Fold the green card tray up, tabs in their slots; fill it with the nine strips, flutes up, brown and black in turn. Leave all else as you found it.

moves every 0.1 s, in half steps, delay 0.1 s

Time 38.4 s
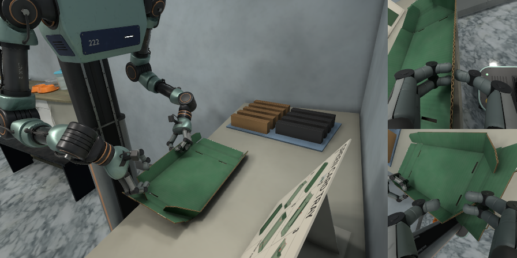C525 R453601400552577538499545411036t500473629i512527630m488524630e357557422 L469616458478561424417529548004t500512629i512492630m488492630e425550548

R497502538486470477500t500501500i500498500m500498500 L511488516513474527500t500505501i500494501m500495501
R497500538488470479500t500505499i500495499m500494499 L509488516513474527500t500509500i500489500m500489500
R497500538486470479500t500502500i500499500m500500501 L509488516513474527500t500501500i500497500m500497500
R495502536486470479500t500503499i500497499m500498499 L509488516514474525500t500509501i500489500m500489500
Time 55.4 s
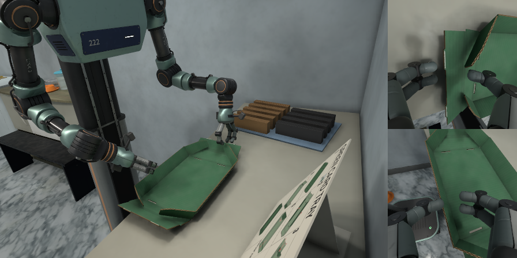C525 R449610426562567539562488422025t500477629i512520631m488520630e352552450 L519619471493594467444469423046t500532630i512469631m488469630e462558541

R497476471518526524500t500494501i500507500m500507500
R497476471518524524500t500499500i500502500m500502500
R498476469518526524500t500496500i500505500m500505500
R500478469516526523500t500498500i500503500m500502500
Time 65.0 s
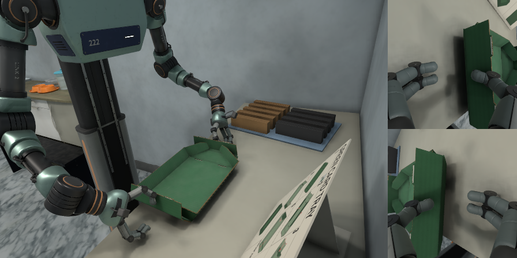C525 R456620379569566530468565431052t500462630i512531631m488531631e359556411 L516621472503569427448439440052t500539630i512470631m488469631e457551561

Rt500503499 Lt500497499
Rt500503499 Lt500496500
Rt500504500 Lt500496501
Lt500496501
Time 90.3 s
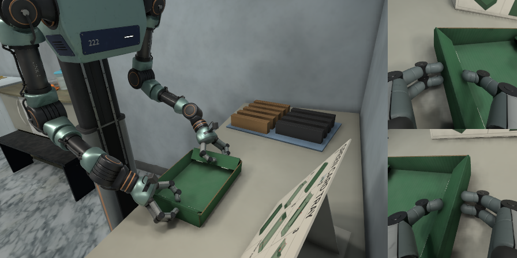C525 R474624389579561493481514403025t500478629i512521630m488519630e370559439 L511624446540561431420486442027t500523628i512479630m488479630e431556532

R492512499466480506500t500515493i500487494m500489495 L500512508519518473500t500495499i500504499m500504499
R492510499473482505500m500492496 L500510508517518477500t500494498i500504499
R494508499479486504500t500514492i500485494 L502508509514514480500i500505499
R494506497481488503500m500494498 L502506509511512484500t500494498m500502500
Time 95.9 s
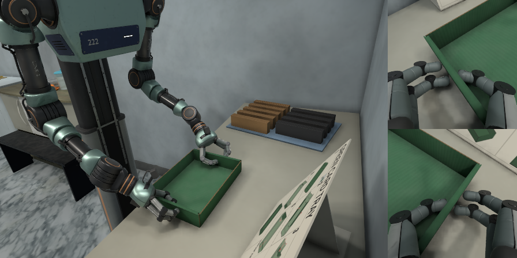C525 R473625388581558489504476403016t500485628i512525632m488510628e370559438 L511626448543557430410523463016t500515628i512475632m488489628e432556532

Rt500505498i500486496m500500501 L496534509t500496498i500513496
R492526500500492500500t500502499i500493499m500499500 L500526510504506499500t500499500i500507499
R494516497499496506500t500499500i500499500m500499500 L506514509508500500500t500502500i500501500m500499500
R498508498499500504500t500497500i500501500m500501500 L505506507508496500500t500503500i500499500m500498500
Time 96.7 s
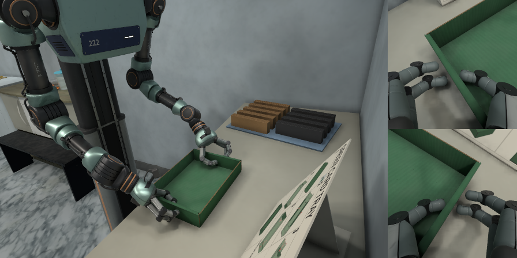C525 R473625388578561487502477403026t500479629i512529632m488515628e370559441 L512625448545561434411524461026t500520628i512471632m488484628e429556531

R500498500499498496500t500496501i500495499m500507502 Lt500503500i500505499m500495501
Rt500499500i500495499 Lt500503501m500495502
Ri500497499m500502501
hold
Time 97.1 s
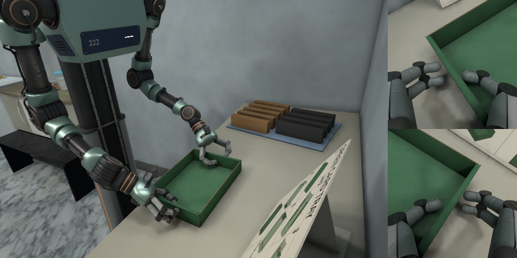C525 R473625387579560488503476403031t500475629i512524631m488522630e369559440 L512625448545560434411524462030t500524629i512475631m488479630e430556531

Lm500498501
R500500502 Li500501499
hold
Ri500498499
hold
Rt500501500
R500500502
R500490500499500496500m500499500 L500490500496498497500t500499500
R501468496500502488500t500503499i500497499m500497499 L502466502489496494500t500497499i500502499m500502499
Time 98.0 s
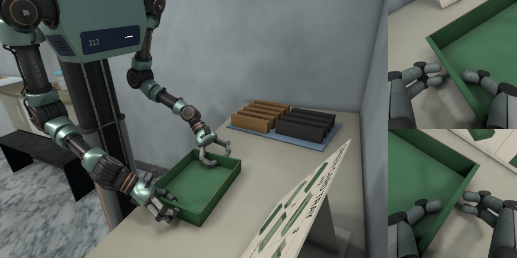C525 R473625388579560488503476403030t500476629i512523630m488523631e369559440 L512625448545560433411524462030t500524629i512476630m488477630e429556531

R500450492502504480500t500505498i500496499m500495498 L504450503481496492500t500494498i500504498m500504498
R497450493503504476500t500506498i500496499m500495498 L503452505477496492500t500493497i500506498m500506498
R498462489500504480500t500499501i500500501m500501501 L509464506481496492500
R505474474492504488500 L527472509494496489500t500503502i500499502m500498502
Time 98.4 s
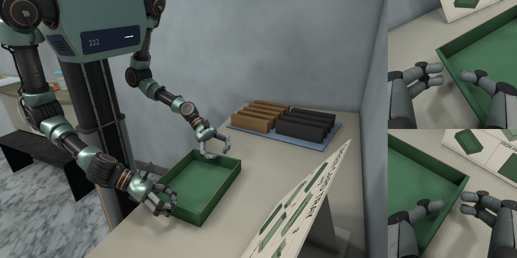C525 R473616386586548486497477403021t500481628i512519629m488518629e365558440 L513616448550548428413523456020t500518627i512481629m488482629e427554535

R508486467484504497500 L535484507503496486500t500505503
R508504479484502501500 L524504503507498485500
R503520494485500501500 L506520501507500487500
R498526502 L496526501
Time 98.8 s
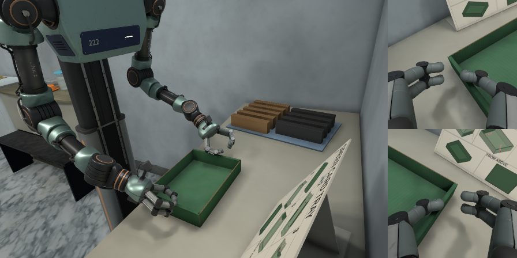C525 R475615381587545480495468405026t500478629i512521631m488521631e366559439 L518615449555544430417532455026t500522629i512479631m488479631e429555535

R493526503 L495526503
R491532504 L495528505502500500500
R491536502 L495530505t500502501
Rt500496503 L495530505t500503502
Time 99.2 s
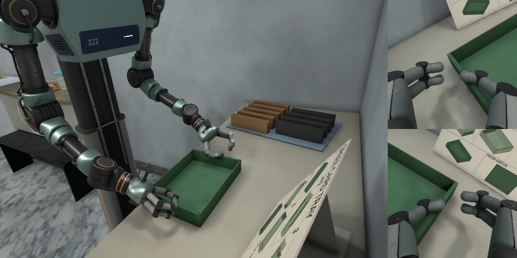C525 R475616382588542479493467406023t500481627i512521631m488521631e368559438 L518616449557542429418533453024t500520628i512479631m488479631e430555533

Lt500504503
R490532500t500494504 L497528507t500506504
R490532500495498505500
Rt500493505 Lt500507505
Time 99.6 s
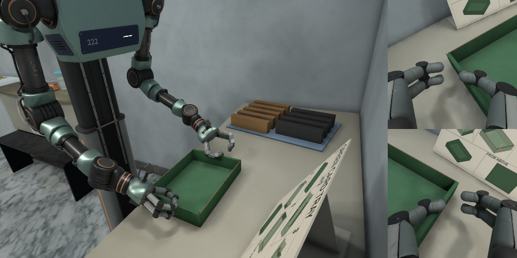C525 R475616382588543479493468405023t500481627i512521631m488521631e368559438 L518616449557542430418531453023t500519627i512479631m488479631e430556533

Rt500492505 Lt500508505
Lt500509506
Rt500491506 Lt500510506
hold
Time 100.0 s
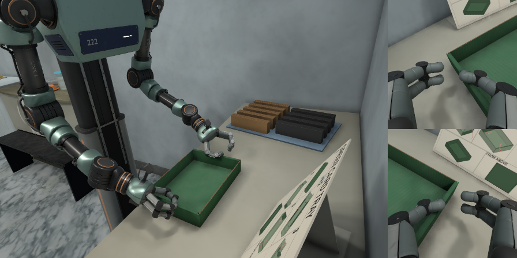C525 R475616381588543479492468405023t500480628i512521631m488521631e368559438 L518616449557543430418531452023t500519627i512479631m488479631e430556533

Rt500490506 L497530506t500511506
R492534500t500490506 L497534506
R494536501t500490506 L495536505t500512507
R507504495500500500500t500489506 L507504495500500500500
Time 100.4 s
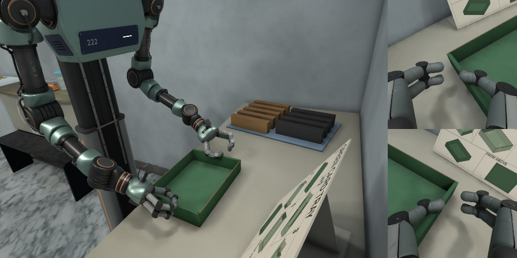C525 R475616381588542479492468406024t500480628i512521631m488521631e368559438 L517616449557542429418531453023t500519627i512479631m488479631e431556533

Lt500513507
Rt500490506 Lt500513507
Rt500493504
Rt500495503
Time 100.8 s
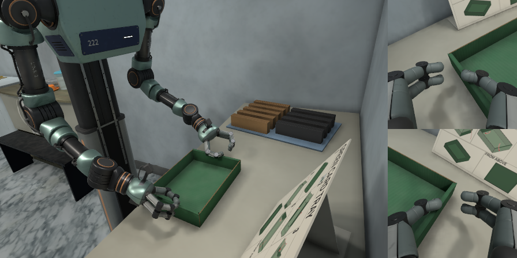C525 R475615381588542479492469405029t500474631i512521631m488521631e367559438 L518616449556542429417529452027t500523630i512479631m488479631e430556535

Lt500510505
R502508502497498504500t500496502 L501506496507502497500
R498506502495498507500t500497502 L498502498511504494500t500509504
R498498502499498506500t500498501 L498494498509504498500t500508503
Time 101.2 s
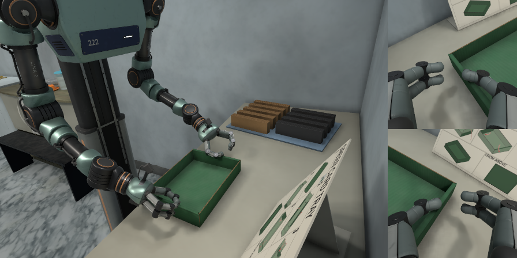C525 R475615381588543479493468406030t500474632i512521631m488521631e367559438 L518615449556543429417532453029t500525631i512479631m488479631e430555535

R497486504507498503500t500501500i500498500m500498500 L498484498501502506500t500503502i500502500m500502500
R495488517512498500500t500504497i500499499m500499499 L485486495496500509500t500496497
R491500535513496498500t500507495i500497499m500497499 L465500493494502509500t500489495i500503499m500503499
R491520535508496500500t500503498i500499500m500499500 L464520495497504507500t500495497i500501500m500501500
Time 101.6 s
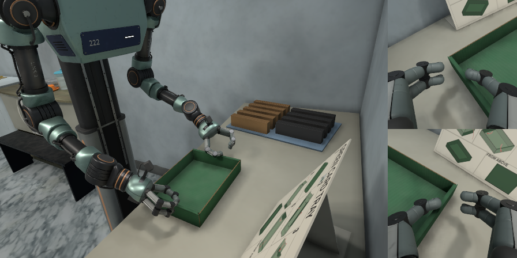C525 R475614383587546483495473404027t500476631i512520630m488520630e365558440 L516614448553546429415529455029t500526632i512480631m488480631e427554535

R495532517504496501500t500501499 L482532499497506504500t500499499
R499536504500496500500t500502500i500498500m500498500 L496536499t500498498i500502499m500502499
R500532500t500504500i500496500m500495500 L502532500t500496500i500505500m500505500
R500522500t500505500i500496500 L502522500t500495500
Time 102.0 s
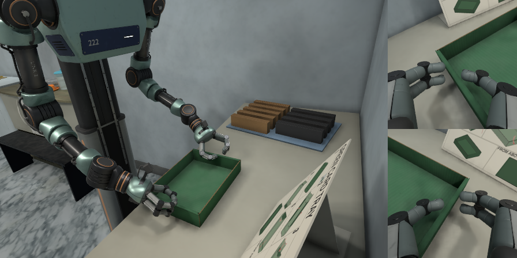C525 R474620387588546486498475403022t500479629i512518630m488518630e366559439 L512620448550546427413526457022t500521629i512482630m488482630e429555534

R498514500t500501500i500496500m500496500 L500514500t500501501i500504501m500504501
R498508502t500498500i500500501m500495500 L498508502i500502500m500505500
L498506502i500501500m500505500
R500506502m500495500 Lm500505500
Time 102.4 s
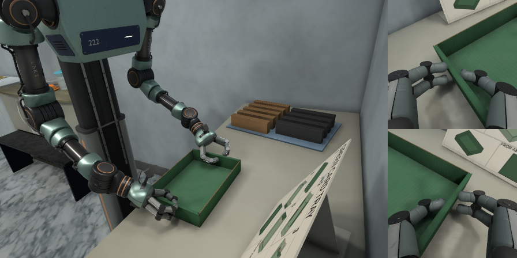C525 R474622386588546486498475403018t500480630i512517631m488512630e367559438 L513622448550546427414526457018t500521630i512484631m488488631e430556534

Rm500495500 Li500501500m500505500
Rm500495500 Li500501500m500505500
R500500502m500495500 L498500500t500497499m500500499
R500490502t500504499i500498499m500500499 L498490500t500494498i500503499m500501499
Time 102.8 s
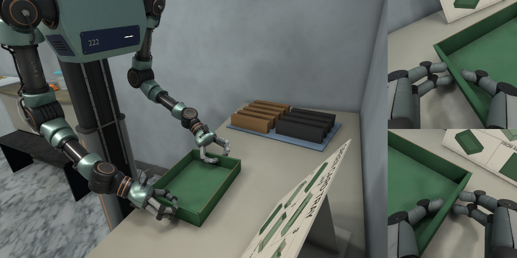C525 R474622386588546486498475403016t500479629i512517631m488507630e367559438 L513622448550546427414525457016t500521630i512484631m488493631e430556534

R500478502t500506498i500496498m500499498 L498476500
R500476500t500507498i500495498m500498498 L500476500t500495498i500505498m500502499
R500486502m500497499 L500486500t500495498i500506498m500503499
Rt500506498i500494498 Lt500494497i500507497
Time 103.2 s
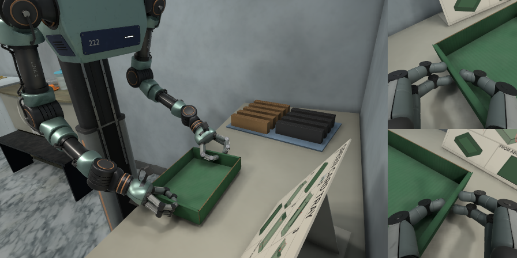C525 R474619386588546486498475403014t500481629i512517631m488507630e366558439 L513619448550546427413525457014t500519630i512484631m488493630e428555534

Rt500506497i500493497m500496498
Rt500507497i500492497m500495498 Lt500493497i500508497m500504498
Rt500507496i500492496 B499505500
B498516500
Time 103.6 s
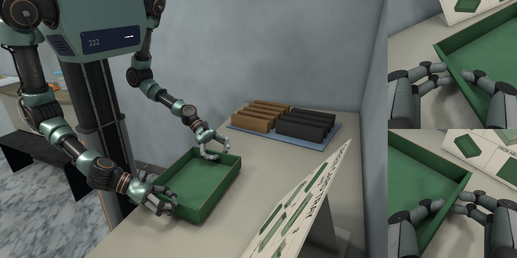C525 R474619387588546486498475403013t500482630i512517631m488507630e366558440 L513619448550546427414526457013t500518630i512484631m488493630e429555535

Lt500492496i500509496m500505497 B496530500
B494543500
B493554500
B492561500
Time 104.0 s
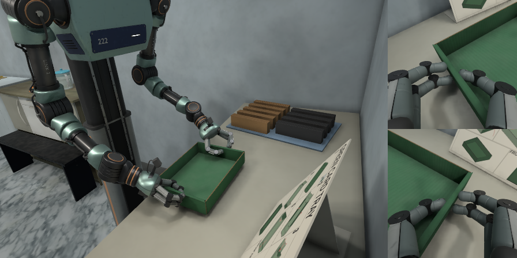C525 R482619401588546486498475403013t500482630i512517631m488507630e375558455 L521619462551546427414526457013t500518630i512484631m488493630e437555549

B492562500
B491562501
B492555501
B493548500
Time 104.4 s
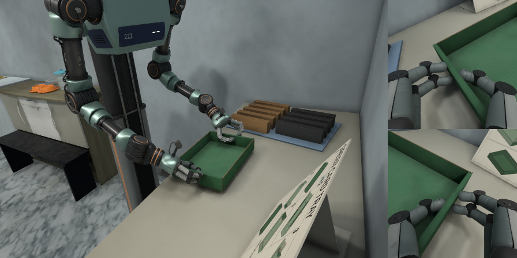C525 R495619421587546486498475403013t500482630i512517631m488507630e385558471 L533619483550546427414525456013t500518630i512484631m488493630e447555566

B495536500
B497523500
hold
hold
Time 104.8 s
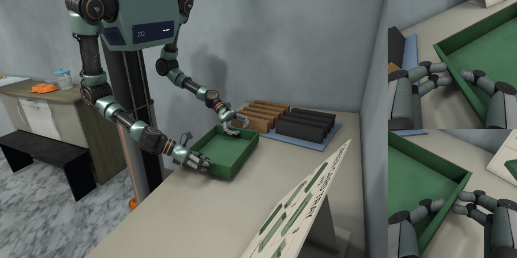C525 R502619434587546486498474403013t500482630i512517631m488507630e393558486 L541619495550546427414525456013t500518630i512484631m488493630e456555581

hold
hold
hold
hold
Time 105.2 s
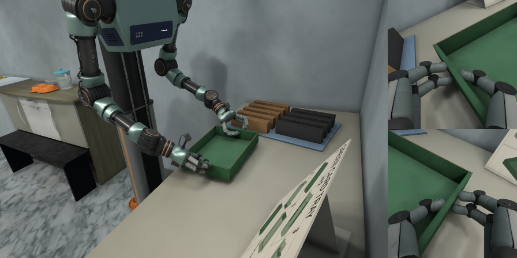C525 R501619432588546486498475403013t500482630i512517631m488507630e393558485 L540619493551546427414526456013t500518630i512484631m488493630e455555580

hold
hold
hold
hold
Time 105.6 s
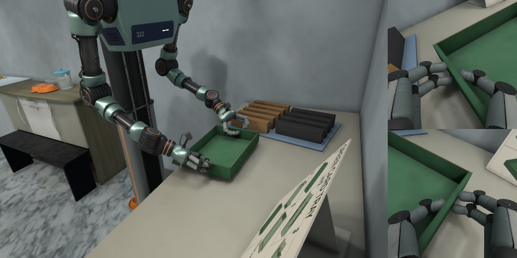C525 R501619432588546486498475403013t500482630i512517631m488507630e393558486 L540619494550546427414526456013t500518630i512484631m488493630e456555580

R503498496500500500500 L505498497
R526498482500502498500 L530498479498502502500
R553498465502504498500 L561498459498506502500
R568498454502504498500 L580498444500508502500
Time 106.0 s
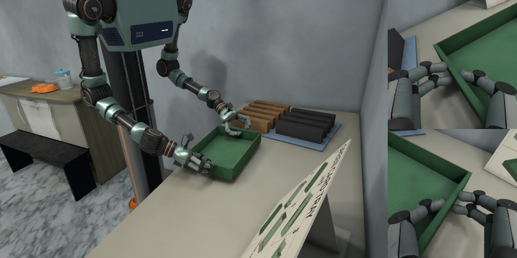C525 R506619429588545485496476403012t500482630i512516631m488507630e398560483 L546619490549545426413525457012t500518630i512484631m488493630e462557577

R570500452500504500500t500508495 L582500442500508502500
R568500454500504500500 L578500444500506500500
R563498455500506500500 L575498447500506500500
R563496457500506500500 L575496447500508500500
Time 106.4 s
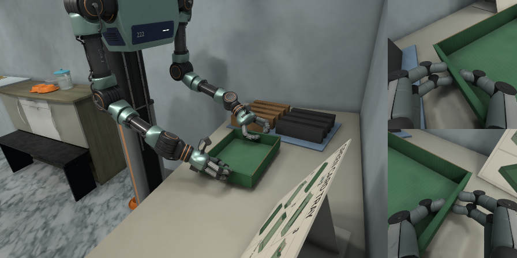C525 R520619418587545481492476403012t500482630i512516631m488507630e412561474 L563619478546545424411524461012t500518630i512484631m488493630e479561568

R561498459 L571498448
R544506472500502502500 L551506465502504500500
R521512486 L526512482
R502516498 L505516497
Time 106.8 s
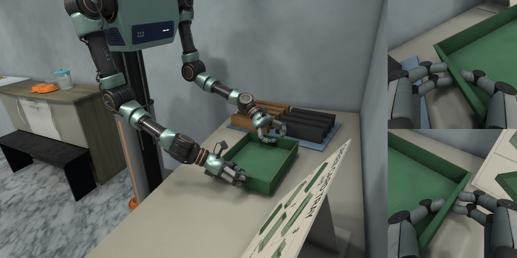C525 R530621412586546479489476404012t500482630i512516630m488507630e422559468 L574621470544546423410524463012t500518630i512484631m488493630e492560560

R498512502t500506497i500495498m500497499 L498512502t500494497i500507497m500504498
Rt500502499i500498500m500499500 L496506501500502500500t500498499i500502499m500501499
R498502502500500500500t500499500i500501500m500501500 Lt500501500i500499500m500499500
R498500500t500498500i500502500m500502500 L498498500t500502500i500498500m500498500
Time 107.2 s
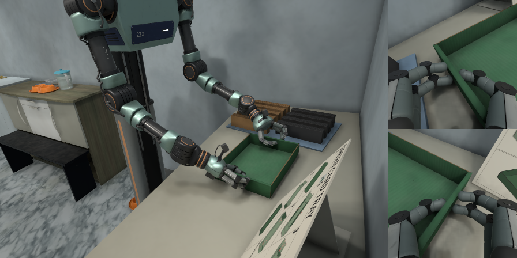C525 R530622412586546479489476404013t500481630i512517631m488507630e423559467 L574622470543546422410524464014t500519630i512484631m488493630e493559559

R498496500t500497500i500504500m500504500 L500494500t500503500i500497500m500496500
R498486500t500495500i500505500m500505500 L500484500t500504500i500495500m500495500
R498474502t500497500i500503500m500508500 L498472502i500497500m500492500
R497454504t500494500i500506500m500514500 L497454504t500506500i500493500m500486501
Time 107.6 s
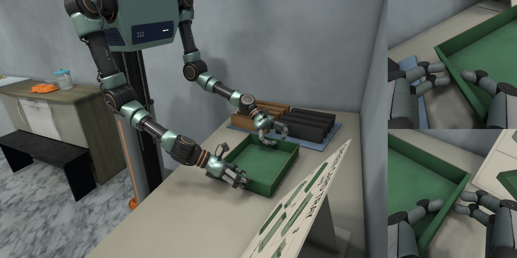C525 R530621412586546479489476404021t500478630i512521631m488511630e422559467 L574620469543546422410524464021t500522630i512480631m488489630e493560559

R497438504t500500499i500501500m500508501 L497440504t500500499i500500499m500492501
R498428502t500495500i500506500m500511500 L500428502t500505500i500494500m500489501
R500428500t500496500 L498430500t500504500i500495500
R500452500m500506500 L500452500m500494500
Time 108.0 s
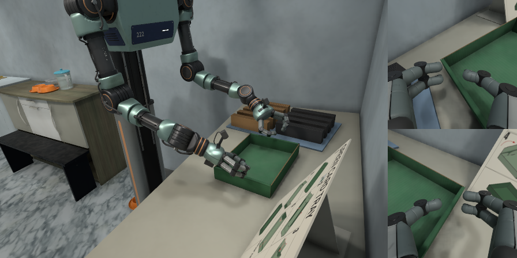C525 R530606412586546479489476404036t500473630i512526631m488525631e418560472 L574606470543546422410524464035t500527630i512474631m488475631e488560563

hold
hold
L498498500
hold
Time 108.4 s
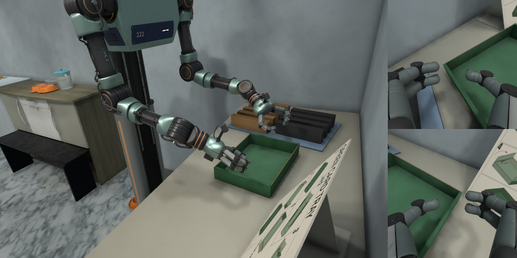C525 R530604412586546479489476404040t500471630i512528631m488528631e418560472 L574604470543546422410524464040t500529630i512472631m488472631e488560563

hold
R498496502 L498496502
R498494502 L496496499
hold
hold
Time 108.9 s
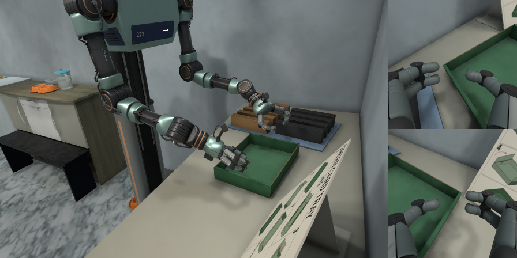C525 R530604412586546479489476404040t500471630i512528631m488528631e418560472 L574604469543546422410524464040t500529630i512472631m488472631e488560563

hold
Lt500502502i500498502m500498502
Lt500511510i500489510m500488510
Lt500527516i500472516m500472516
Lt500534513i500466513m500466513
Lt500530506i500471506m500471506
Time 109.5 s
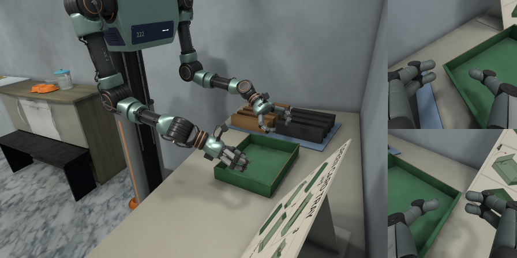C525 R530604412586546479489476404040t500471630i512528631m488528631e418560472 L574604469543546422410524464078t500548644i512452645m488452645e488560563

Lt500519500
Lt500511499i500490499m500490499
hold
hold
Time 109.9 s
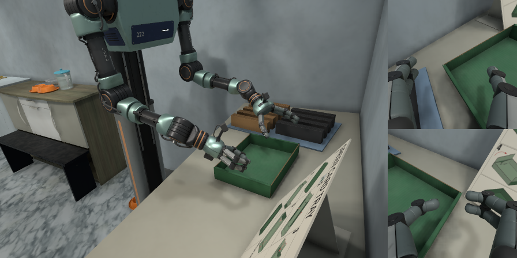C525 R530604412586546479489476404040t500471630i512528631m488528631e418560472 L574604469543546422410524464126t500574646i512428647m488428647e488560563

R455492510490492508500 L504494544506494513500t500489500i500509500m500509500
R413488520482484519500 L508492587511488527500t500488500i500512500m500512500
R390490532478482528500 L508490609516484532500t500490499i500511499m500511499
R393492539480484529500 L502490606517482530500t500492499i500510499m500510499
